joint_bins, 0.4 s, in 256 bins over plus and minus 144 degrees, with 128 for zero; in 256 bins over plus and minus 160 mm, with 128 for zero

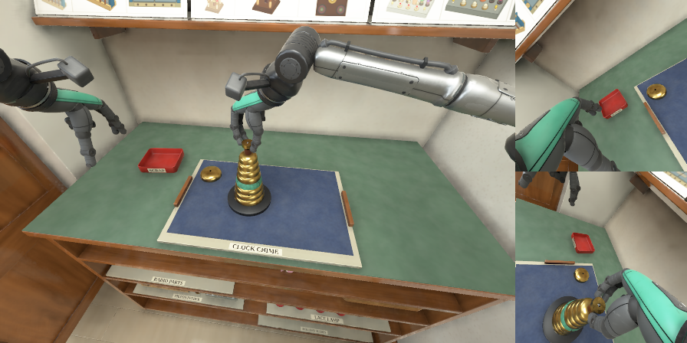R joints 104 34 -87 98 80 -63 29, 557 -4 215, -1 -1 -100, 78 62 -1, 26, tips 19 25 124, 24 67 125, 6 67 125, -10 41 58, -22 41 53. L joints 50 50 -14 114 50 -100 26, 537 301 234, 0 1 -100, -100 0 0, 96, tips 15 12 123, 24 -105 124, 6 -106 125, -10 -40 66, -21 -39 60. Torso joints 246. Base. Camera 162 -4 484, 74 -4 -68, -5 -100 1

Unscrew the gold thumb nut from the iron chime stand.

133 117 124 126 118 106 174 59 126 133 128 128 130 128 128 123 128 128 127 135 128 127 134 128 128 128 128 128 128 128 255 128 128 128 128 128 128 128 128 128 128 128 128 128 128 128 127 128 128 128
